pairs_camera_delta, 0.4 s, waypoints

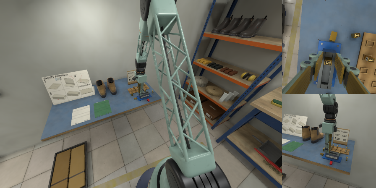R -5 -18 1050, 0 75 66, -42 -60 68, 36. Camera 1600, 0 -76 -66

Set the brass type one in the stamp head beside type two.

position x=-70 y=+2 z=-2 rotation rx=+0.0 ry=-7.6 rz=-6.5
